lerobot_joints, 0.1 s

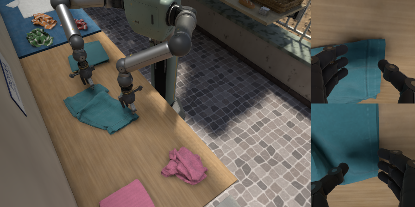R joints 102 34 -118 103 -68 5 -89, 515 -182 909, 0 0 -100, -38 -93 0, 50, tips 0 -34 145, 23 32 146, 0 33 147, -23 33 146. L joints 104 26 -121 97 -64 10 45, 538 152 909, -1 0 -100, 41 91 0, 51, tips 0 35 145, 23 -34 146, 0 -33 147, -23 -34 147. Torso joints 759. Base. Camera 1120 700 1898, -54 -34 -77, -53 85 -1
{"right_j1.pos": 102.4, "right_j2.pos": 33.7, "right_j3.pos": -117.7, "right_j4.pos": 103.3, "right_j5.pos": -67.5, "right_j6.pos": 5.4, "right_j7.pos": -89.5, "right_grip.pos": 39, "right_thumb_x.pos": 0.0, "right_thumb_y.pos": -34.5, "right_thumb_z.pos": 145.0, "right_index_x.pos": 23.0, "right_index_y.pos": 32.2, "right_index_z.pos": 146.2, "right_middle_x.pos": 0.0, "right_middle_y.pos": 32.7, "right_middle_z.pos": 146.7, "right_ring_x.pos": -23.0, "right_ring_y.pos": 33.0, "right_ring_z.pos": 146.2, "left_j1.pos": 104.2, "left_j2.pos": 26.3, "left_j3.pos": -121.1, "left_j4.pos": 97.4, "left_j5.pos": -64.1, "left_j6.pos": 9.6, "left_j7.pos": 45.4, "left_grip.pos": 40, "left_thumb_x.pos": 0.0, "left_thumb_y.pos": 34.9, "left_thumb_z.pos": 144.9, "left_index_x.pos": 23.0, "left_index_y.pos": -33.6, "left_index_z.pos": 146.5, "left_middle_x.pos": 0.0, "left_middle_y.pos": -33.3, "left_middle_z.pos": 146.8, "left_ring_x.pos": -23.0, "left_ring_y.pos": -33.5, "left_ring_z.pos": 146.6, "t1.pos": 758.7, "forward.pos": 0.0, "left.pos": 0.0, "turn_left.pos": 0.0}

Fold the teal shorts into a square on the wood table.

{"right_j1.pos": 101.1, "right_j2.pos": 32.8, "right_j3.pos": -118.0, "right_j4.pos": 101.8, "right_j5.pos": -66.6, "right_j6.pos": 4.8, "right_j7.pos": -90.0, "right_grip.pos": 40, "right_thumb_x.pos": 0.0, "right_thumb_y.pos": -34.6, "right_thumb_z.pos": 144.3, "right_index_x.pos": 23.0, "right_index_y.pos": 32.5, "right_index_z.pos": 146.3, "right_middle_x.pos": 0.0, "right_middle_y.pos": 33.4, "right_middle_z.pos": 146.2, "right_ring_x.pos": -23.0, "right_ring_y.pos": 33.5, "right_ring_z.pos": 146.1, "left_j1.pos": 103.1, "left_j2.pos": 25.6, "left_j3.pos": -121.8, "left_j4.pos": 96.2, "left_j5.pos": -63.1, "left_j6.pos": 8.6, "left_j7.pos": 46.0, "left_grip.pos": 40, "left_thumb_x.pos": 0.0, "left_thumb_y.pos": 34.9, "left_thumb_z.pos": 144.9, "left_index_x.pos": 23.0, "left_index_y.pos": -33.7, "left_index_z.pos": 146.4, "left_middle_x.pos": 0.0, "left_middle_y.pos": -33.5, "left_middle_z.pos": 146.8, "left_ring_x.pos": -23.0, "left_ring_y.pos": -33.8, "left_ring_z.pos": 146.5, "t1.pos": 758.4, "forward.pos": 0.0, "left.pos": 0.1, "turn_left.pos": 0.0}
